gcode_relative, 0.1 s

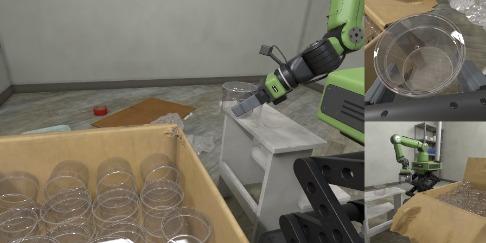R 384 167 617, 44 61 -66, 81 -59 0, 87. Camera -202 507 859, 87 -25 -42, -26 -96 3

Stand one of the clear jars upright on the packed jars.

G91 G1 X-0.5 Y24.8 Z-0.6 A0.0 B0.0 C1.4 S77.8
